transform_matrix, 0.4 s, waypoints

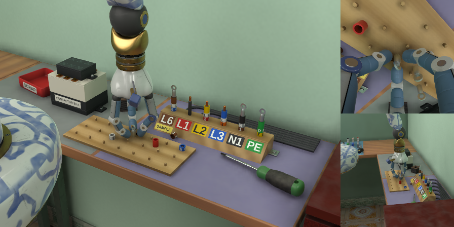R 460 41 740, 0 0 -100, -29 96 0, 18, tips 0 -17 147, 15 8 147, -15 8 147. Base. Camera -151 -544 1243, 69 54 -48, 62 -78 1
matrix: -0.956 -0.293 -0.001 0.460 -0.293 0.956 -0.002 0.041 0.002 -0.002 -1.000 0.740; gripper: 0.018; thumb: 0.000 -0.017 0.147; index: 0.015 0.008 0.147; middle: -0.015 0.008 0.147
base: 0.000 0.000 0.000

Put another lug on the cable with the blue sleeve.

matrix: -0.956 -0.293 -0.001 0.460 -0.293 0.956 -0.002 0.041 0.002 -0.002 -1.000 0.741; gripper: 0.002; thumb: 0.000 -0.007 0.147; index: 0.007 0.004 0.147; middle: -0.008 0.004 0.147
